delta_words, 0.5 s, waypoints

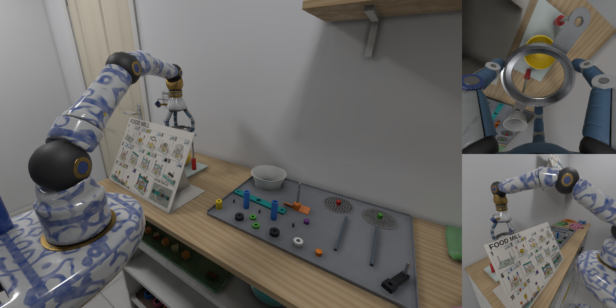R -248 296 1040, 1 100 0, 57 -1 82, 115, tips 0 -68 147, 57 32 147, -56 31 147. Base. Camera 504, 0 38 92, 100 0 0

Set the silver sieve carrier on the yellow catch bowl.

R left 5 away 4 tipaway 0 close 16t500515501i480487500m521489500 B500500500
